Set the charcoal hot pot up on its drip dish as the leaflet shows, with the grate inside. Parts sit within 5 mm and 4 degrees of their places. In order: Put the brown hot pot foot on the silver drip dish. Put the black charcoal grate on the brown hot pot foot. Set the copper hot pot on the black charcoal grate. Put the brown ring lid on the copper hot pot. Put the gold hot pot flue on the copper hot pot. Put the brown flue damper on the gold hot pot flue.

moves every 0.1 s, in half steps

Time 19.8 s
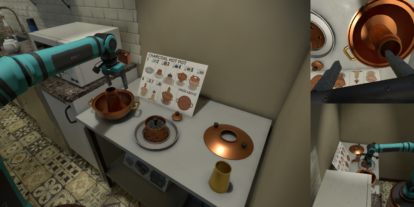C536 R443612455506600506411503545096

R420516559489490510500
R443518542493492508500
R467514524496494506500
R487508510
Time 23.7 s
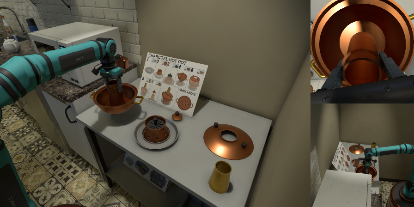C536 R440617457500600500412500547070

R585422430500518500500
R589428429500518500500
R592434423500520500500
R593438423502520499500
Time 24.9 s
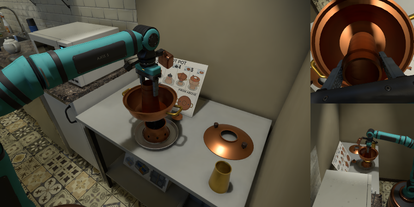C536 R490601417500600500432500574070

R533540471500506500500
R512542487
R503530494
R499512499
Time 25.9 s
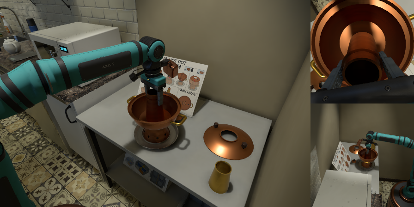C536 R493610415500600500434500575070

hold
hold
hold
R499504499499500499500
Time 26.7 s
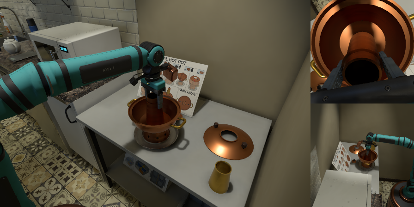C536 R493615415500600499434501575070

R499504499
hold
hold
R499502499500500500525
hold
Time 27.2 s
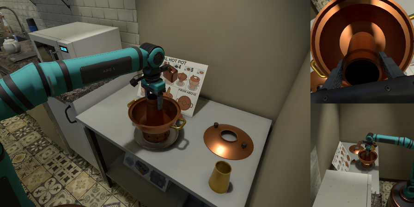C536 R493616415500600499434501575070

hold
hold
R499496499
R499482499
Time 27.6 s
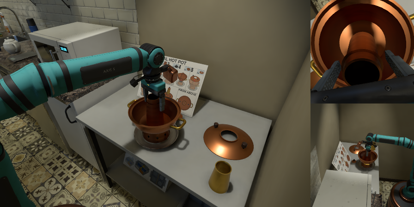C536 R493616415500600499434501575095

R499462499
R499440499
R499426499
R506420500
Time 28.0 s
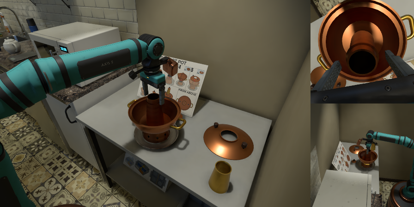C536 R493606415500600499434501575095

R517424499500502500500
R544444499
R572470500500504500460
R598502500500504500460
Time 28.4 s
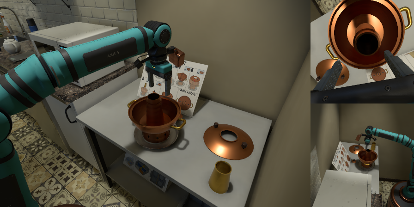C536 R502597415500600499435501576081

R612524502500506500460
R615540501500506500466
R615548500500506500500
R611556500501506498500
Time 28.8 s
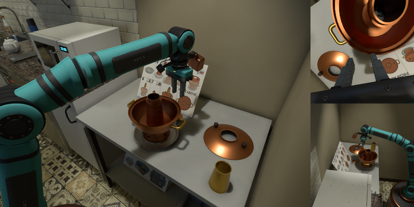C536 R523604416499600500438500578036

R610560501500506497500
R604566500500506497500
R601570500500506500500
R597576501500506500500
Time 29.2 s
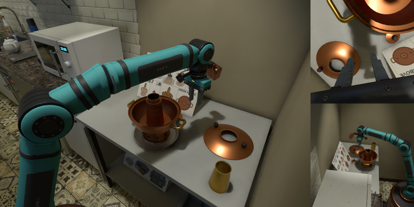C536 R542616416500600500441500581036

R594578500501508498500
R592582502
R590580500501506498500
R587582501500506500500
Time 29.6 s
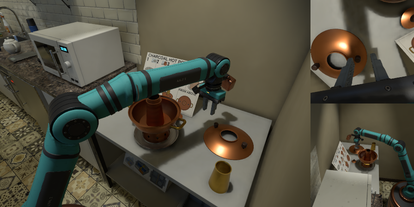C536 R559632416500600500444500583036

R578576503
R557564502
R536544500499502497500
R514522500
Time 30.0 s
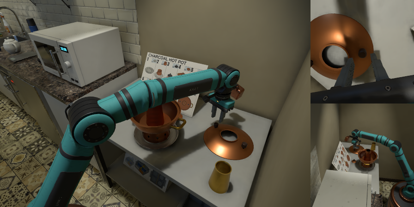C536 R569643416500600500446500584036

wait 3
R497498501
hold
R497496501
hold
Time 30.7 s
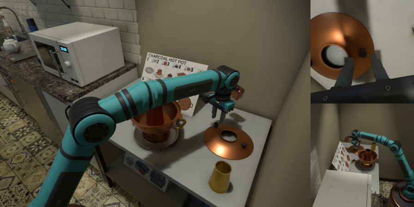C536 R570643417500600500446500584036

hold
hold
R496508502
R496522502
R496540502
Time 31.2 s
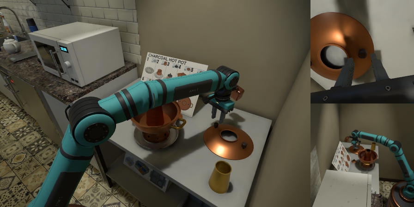C536 R569645417500600500446500584036

R497546501
R498542499
R498530499
R498514499
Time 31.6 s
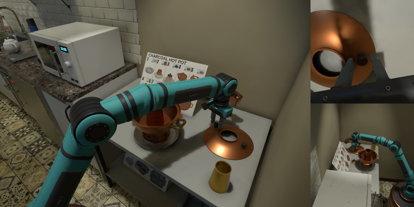C536 R569652417500600500446500584036

R497504501
hold
R497498501500500500464
hold
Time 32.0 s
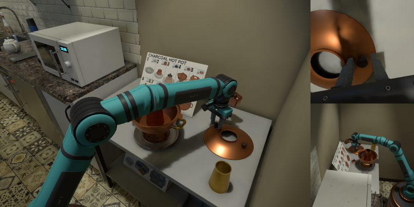C536 R569654417500600500446500584025

hold
hold
R497494501
R497478501
R497454501
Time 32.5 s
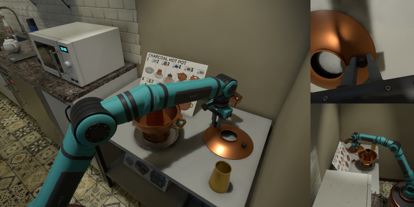C536 R569653417500600500446500584021

R498416499500496500500
R497386498498494499500
R496366500498492499500
R490360501498490499500
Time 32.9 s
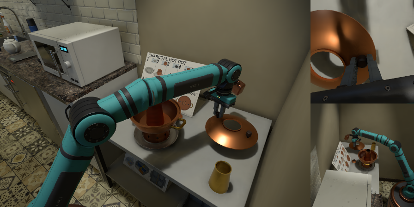C536 R569633417500600500443500582021

R479362503498490499500
R461368504498490499500
R435380507498490499500
R416392509498488499500
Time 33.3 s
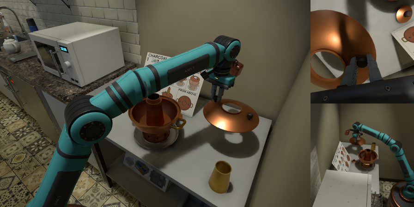C536 R562611418500600500438500578021

R396412510498488499500
R385426512498488499500
R376436514500488500500
R373440514500488500500
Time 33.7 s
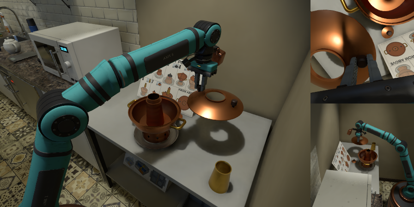C536 R541598420500600500432499573021

R372446513499490499500
R372452514499490499500
R369458515499488499500
R367464514500488500500
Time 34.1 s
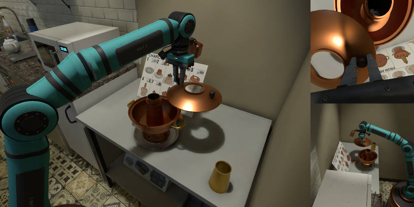C536 R518591423500600500427500568021

R367472514499488499500
R365480513499490499500
R363488515499490499500
R366494516500492500500
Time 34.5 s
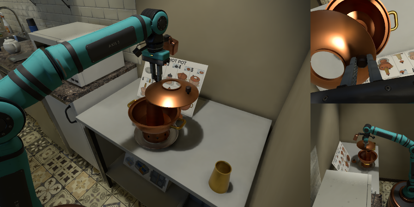C536 R494588426500600500423500564021

R378506513500492500500
R397522509500494500500
R433544505499496498500
R464556503499498498500
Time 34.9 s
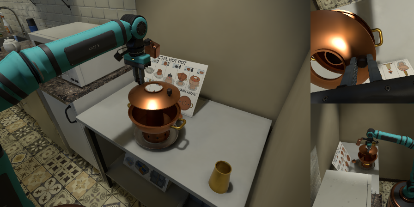C536 R477594427500600500421500561021

R490558500
R499548498
R500526497
R498510497
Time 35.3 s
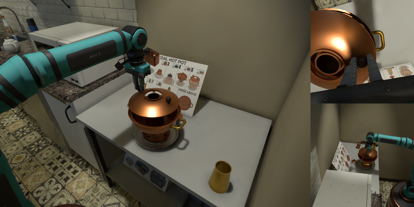C536 R477602428500600500420500561021

hold
R499496498
hold
hold
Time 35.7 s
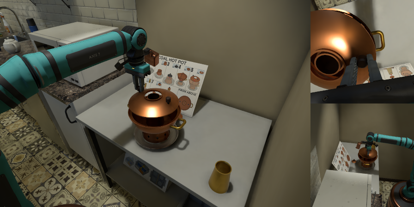C536 R477602428500600500420500561021

hold
R499496496
R501494494
hold
hold
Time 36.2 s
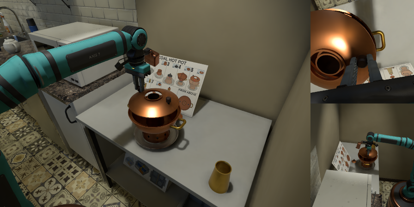C536 R477602427500600500420500561021

hold
R499512498
R499528498498498497500
R499546498
R499548498
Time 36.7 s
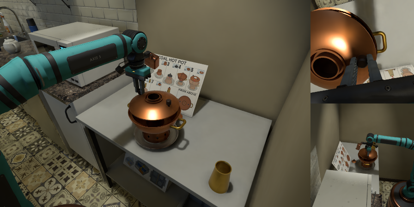C536 R477607427500600499420501560021

R500542497
R500532497
R500520497
R498514497
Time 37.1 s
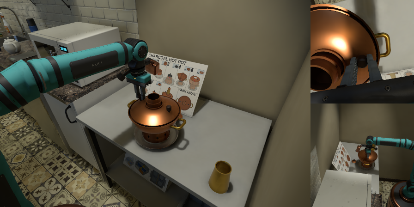C536 R477614427500600499420501560021

hold
hold
hold
hold
R500498500500500500515
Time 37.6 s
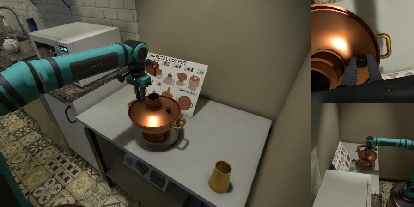C536 R477615427500600499420501560021

hold
hold
hold
R499488496
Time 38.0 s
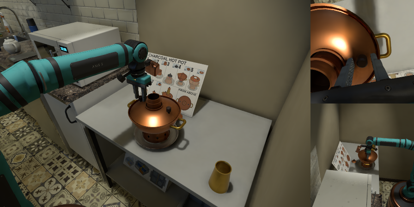C536 R477615427500600499420501560036

R499472496
R501444494502502499500
R504418492502504499500
R517404480500508500500
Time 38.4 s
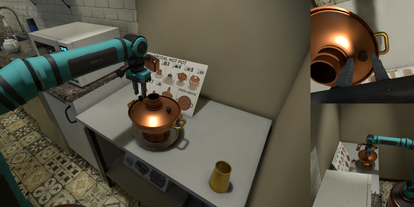C536 R477607427501600500421501561036

R536410458500510500500
R558434434500512500500
R576462416500514500500
R585490405500516500500
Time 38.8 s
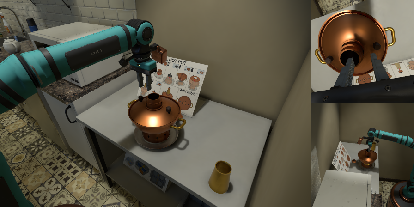C536 R486594417501600500425500566036

R587508402500516500500
R587518400500516500540
R586522402500516500500
R587526403499518499500
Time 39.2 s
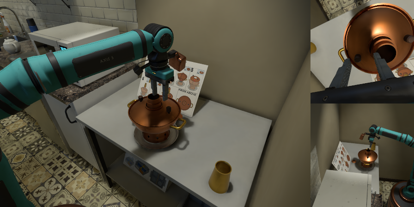C536 R502597400500600501432499573060

R587530403499518499500
R587534404498518499500
R586538405498518499500
R584542406498518499500
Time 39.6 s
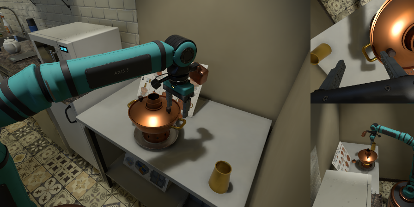C536 R516602385500600501440499580076

R583544407498516499500
R581550408498516499500
R581554409498516499500
R579556410498516499500
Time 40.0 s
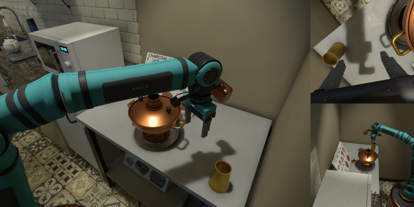C536 R533612367500600500450500586076

R579558412498516499500
R577558414498514499500
R572558418499514497500
R560552431501510498500
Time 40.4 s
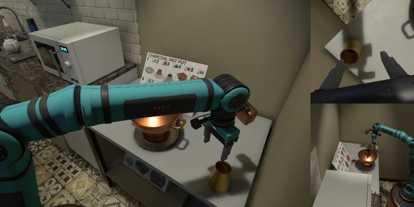C536 R547622351500600500458500591076

R542544451501508498500
R525530474
R507514488498502499500
hold
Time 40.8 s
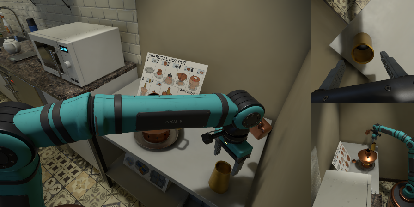C536 R553629344500600501461499592076

hold
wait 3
R497498503
hold
hold
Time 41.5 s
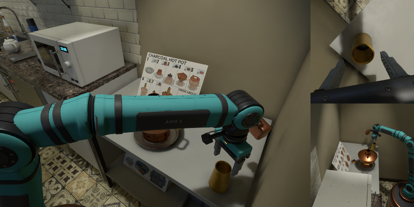C536 R553629345500600500461500592076

R497496501
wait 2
R497508501
R497522501
R497540501
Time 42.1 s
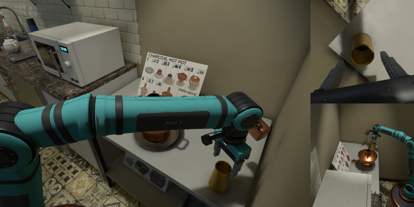C536 R553632345500600500461500592076

R496548498
R496542498
R496530498
R497514501
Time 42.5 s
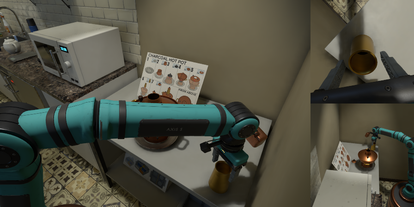C536 R553639345500600500461500592076

hold
hold
R498496499500500500460
R498496499500500500460
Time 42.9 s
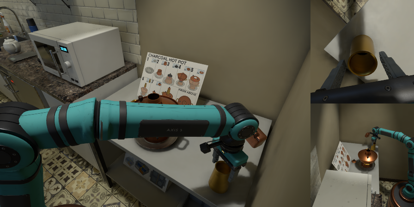C536 R553640345500600500461500592061

R498496499500500500460
R497498501500500500460
R497494501500500500490
R496480500500502500490
R495458502500504500490
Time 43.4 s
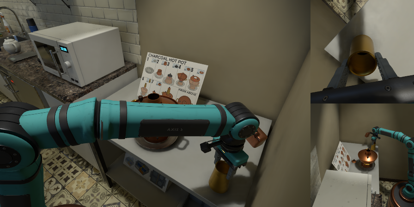C536 R553639345500600500462500592054

R486426512501512498500
R477400525501520498500
R463388539500528500500
R455388550500534500500
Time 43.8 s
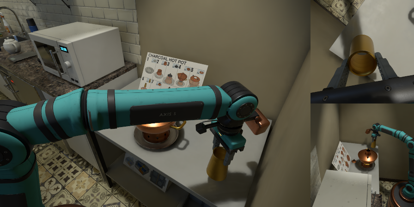C536 R549622349500600500474500597054

R449394560500536500500
R443398565500538500500
R439402569500538500500
R438404569500540500500
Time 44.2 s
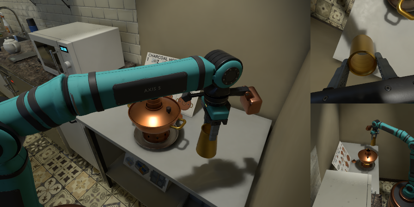C536 R539604361500600500498500600054

R436406573500542500500
R435410575500542500500
R432416575500542500500
R429418579500542500500
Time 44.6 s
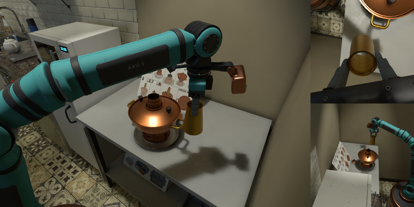C536 R528589374501600500524500597054

R428426583500542500500
R425434586501542502500
R422448590503540501500
R416460593503540501500
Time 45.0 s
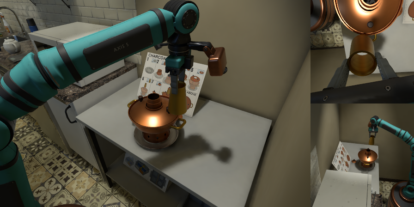C536 R515578390500600500549500587054

R415474596500538500500
R414486598500536500500
R418496596500532500500
R423502590501528502500
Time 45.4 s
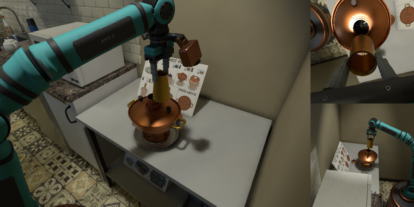C536 R500576407501600499567500574054

R439508571501522502500
R459512547501514501500
R477510523
R490504507500502500500
